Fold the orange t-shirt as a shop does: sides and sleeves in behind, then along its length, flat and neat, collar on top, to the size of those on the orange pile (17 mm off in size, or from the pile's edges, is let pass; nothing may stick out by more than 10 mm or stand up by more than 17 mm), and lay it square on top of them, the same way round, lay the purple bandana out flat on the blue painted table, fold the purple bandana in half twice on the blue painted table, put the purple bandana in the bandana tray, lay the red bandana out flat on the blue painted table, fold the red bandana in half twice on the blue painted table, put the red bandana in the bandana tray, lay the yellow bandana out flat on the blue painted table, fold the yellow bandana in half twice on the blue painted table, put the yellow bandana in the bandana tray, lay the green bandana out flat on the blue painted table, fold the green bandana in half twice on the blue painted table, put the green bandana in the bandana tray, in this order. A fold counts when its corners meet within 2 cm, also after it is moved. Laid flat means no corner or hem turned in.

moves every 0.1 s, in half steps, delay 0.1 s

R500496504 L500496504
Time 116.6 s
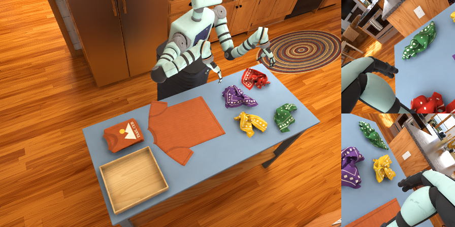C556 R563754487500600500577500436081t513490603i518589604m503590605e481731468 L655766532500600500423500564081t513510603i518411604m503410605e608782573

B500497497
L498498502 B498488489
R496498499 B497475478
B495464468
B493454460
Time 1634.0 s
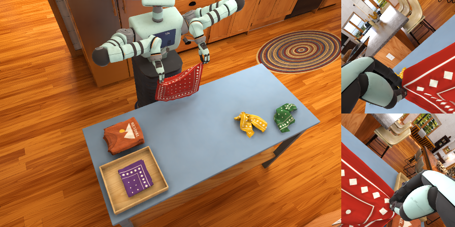C556 R484745471503599490524489404000t513539601i517545604m504546604e411699465 L546737500506599492442510581000t513462601i516454604m503455603e590681564

R503510494e503522492 L505512491t502489495
R505512491 L505514489
R505514489 L505514489
R505516489 L506514487
R506518487 L508518485
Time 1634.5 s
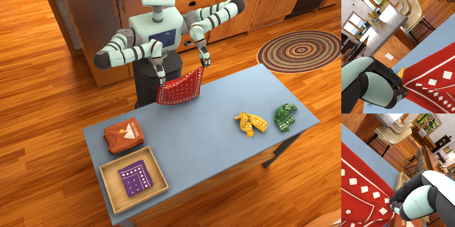C556 R486750468503599490524490403000t513539601i517545604m504546604e411704463 L547742497506600492442510581000t513462601i516454604m503455603e591683561

R508518485 L510520483
R510520483 L512522480
R510522481 L511522476
R509522479 L511524476
R509524479 L511524476
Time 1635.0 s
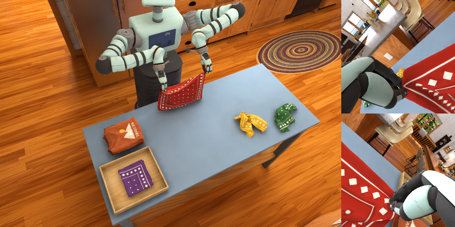C556 R489757462502599490524490403000t513539601i517545604m504546604e412711461 L550749491506600492442509581000t513462601i516454604m503455603e592688557

R509524479 L511524476
R510524481 L511526474
R511524478 L513526474
R513526476 L515528474
R511528476 L515528472
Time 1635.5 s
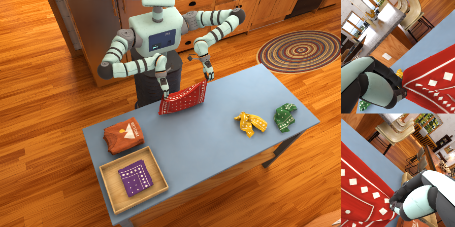C556 R492764455502599490524490403000t513539601i517545604m504546604e413718460 L554757483506600492442510581000t513462601i516454604m503455603e593694552

R511528476 L514530470
R513528476 L514530470
R513528474 L515530472498500498500
R513528474 L515530472
R513530474498500498500 L514532470
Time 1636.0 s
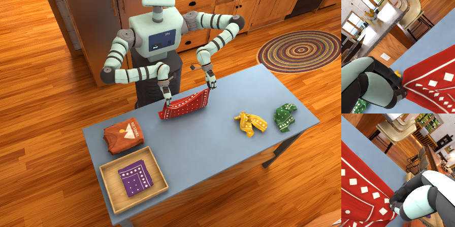C556 R495773448502599490524490403000t513539601i517545604m504546604e415726459 L558766474506599492442510581000t513462601i516454604m503455603e594702547

R513530472496500499500 L514534468496500499500
R515532472 L514534468
R515532472496500499500 L516534468496500499500
R513530472 L516534468
R513530472496500499500 L516534470498500498500
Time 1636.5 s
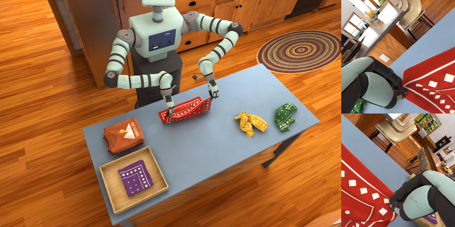C556 R500783439503599488524487404000t513539601i517545604m504546604e418734459 L563776464507599490442512580000t513462601i516454604m503455603e593710542

R515530472 L514532468496500499500
R515530472 L516532468496500499500
R514528470498500498500 L518534468
R514528470496500499500 L516534468498500498500
R515528472 L516534468496500497500
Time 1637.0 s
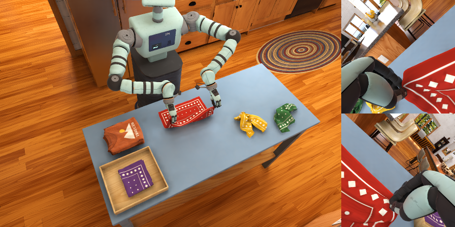C556 R504792430504599486524485404000t513539601i517545604m504546604e422740459 L568787455508599488442514580000t513462601i516454604m503455603e591719537

R513528474 L514534468
R511526474496500499500 L514530470
R511524476 L513528474498500498500e484522484
R511522478 L513528476e482522482
R511522478500500500500 L511528476500500500500
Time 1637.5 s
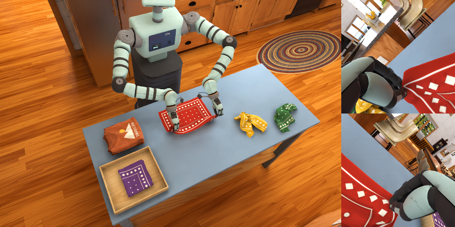C556 R508800422504599484524483404000t513539601i517545604m504546604e426745460 L572796446510599487442517580000t513462601i516454604m503455603e587727532

R511522478502500500500 L511528476500500502500
R509520479502500500500 L513528476500500502500
R510518481502500500500 L511526478502500502500
R508516483502500500500 L508522483
R505512489 L504514487
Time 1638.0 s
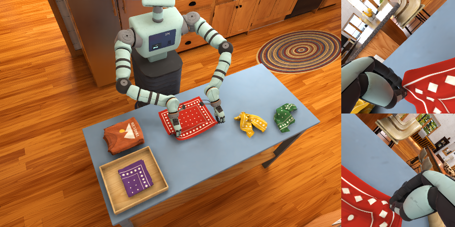C556 R511807416504599486523485404000t513539601i517545604m504546604e432748461 L575805439508599489442514580000t513462601i516454604m503455603e582734528

R501506494500500500500 L503508494
L502502500500500500500
hold
R500496504 L498496502
hold
hold
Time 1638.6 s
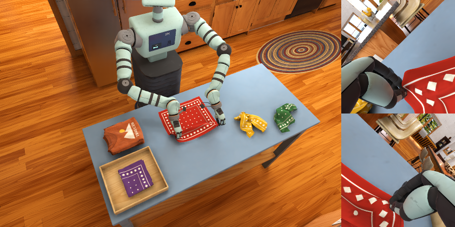C556 R511809415504599486524486404000t513539601i517545604m504546604e434749462 L576807437508599489442514580000t513462601i516454604m503455603e580736527

hold
R500496500
R500496496 L500496500
R501498492502500502500 L500498496500500502500
R501498488 L499498494
R500498484502500500500 L501498494
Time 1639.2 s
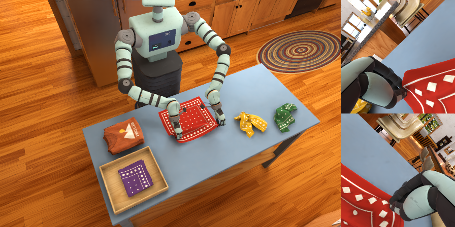C556 R512809413503599487524487404000t513539601i517545604m504546604e435749462 L576807436507599489442513580000t513462601i516454604m503455603e579737526

R502498482502500500500 L501498492
R501498480502500500500 L499500490502500500500
R501498478502500500500 L499500490
R501500478504500501500 L501498490500500502500
R503500477 L501498490
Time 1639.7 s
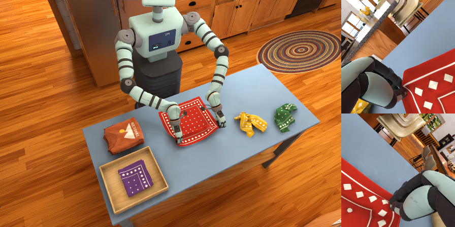C556 R512810407503599490524490403000t513539601i517545604m504546604e438749462 L576808433507599490442512580000t513462601i516454604m503455603e576738524

R503500479502500502500 L501498490
R502500482502500502500 L499498492500502500500
R500500484502500500500 L499498494
R501500488504500500500 L499498494500500500500
R501500492 L500498496
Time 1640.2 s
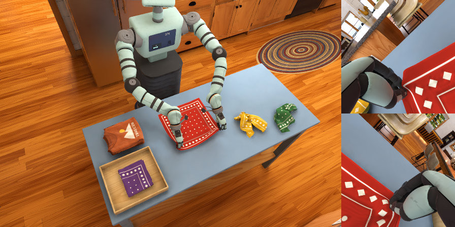C556 R513811401502600493524493403000t513539601i517545604m504546604e443749463 L577809430506599491442511581000t513462601i516454604m503455603e572740522

R500502496502500502500 L500498500
R498504500502500502500 L500498502500500500500
R499504504504500500500 L500498504
R499506506504500501500
R499506506 L499498504
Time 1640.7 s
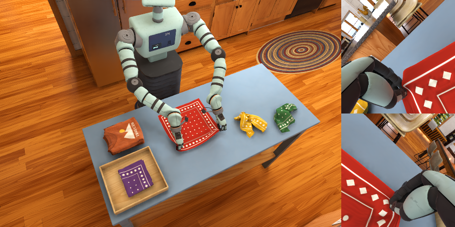C556 R513813400501600497524497403000t513539601i517545604m504546604e447750464 L577809429506599491442511581000t513462601i516454604m503455603e571741521

R499506506502500500500 L500498504
R499508506504500500500 L501498506
R501504506
R501500506
R499498504500500502500
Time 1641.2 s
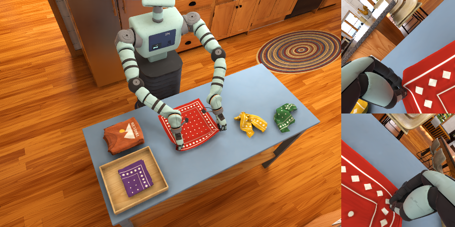C556 R514815401500600500524499403000t513539601i517545604m504546604e448751465 L577809429506599491442511581000t513462601i516454604m503455603e571741522

hold
hold
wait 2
R497496504
L499496504
hold
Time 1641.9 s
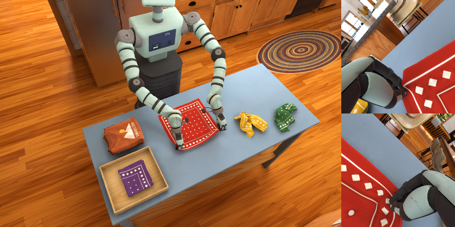C556 R513815401499600500524500403000t513539601i517545604m504546604e449751465 L577809429506599491442511581000t513462601i516454604m503455603e571741522

R499496504
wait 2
Rt502509496i500493497m500498498 Lt502491496i501508497m501500500
Rt501497500i501502500m500504500 Lt501502501i501499500m500494502
Rt500484503i501512502m500511501 Lt500515503i501489501m500487502
Rt500479503i501514501m500513501 Lt500519503i500486501m500487502
Ri500513501m500511501 L499496504t500519502i500486501m500489501
Lt500510501i500493501
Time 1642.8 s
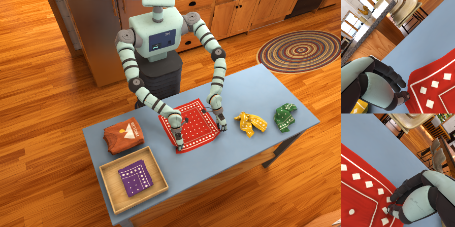C556 R513816401499600500524500403013t513528604i518553605m504555605e449751465 L577809429506599491442511581014t513472604i518446605m504445605e571741522

hold
hold
hold
hold
R498496502
hold
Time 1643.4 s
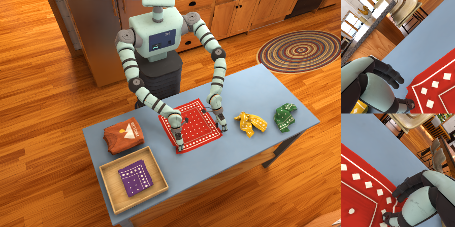C556 R513816401499600500524500403030t513518604i518561605m504561605e449751465 L577809429506599491442511581030t513482605i518439606m504439605e571741522

R500496502
R500496500
R500496500
hold
R500496502
